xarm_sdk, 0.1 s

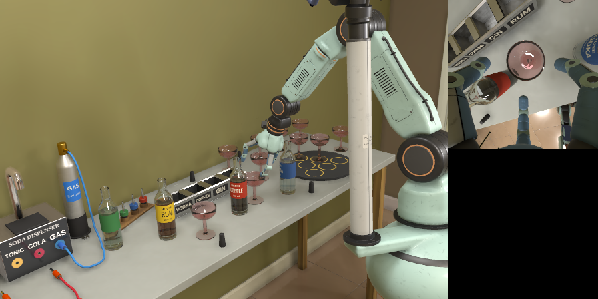R 439 323 149, 30 28 -91, -41 -82 -39, 93, tips 0 -63 146, 52 30 146, -35 21 147. Base. Camera -996 697 776, 92 -16 -35, -19 -98 -6
arm.set_servo_cartesian([439.2, 322.7, 149.4, -156.6, -7.7, -29.6])
arm.set_gripper_position(556)
arm.move_thumb(0.0, -62.7, 146.5)
arm.move_index(51.6, 30.0, 146.4)
arm.move_middle(-35.5, 20.7, 146.6)
base.move(0.0, 0.0, 0.0)

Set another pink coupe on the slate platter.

arm.set_servo_cartesian([440.5, 324.2, 143.4, -156.6, -7.7, -29.6])
arm.set_gripper_position(558)
arm.move_thumb(0.0, -63.3, 146.6)
arm.move_index(52.0, 30.2, 146.4)
arm.move_middle(-35.2, 20.5, 146.7)
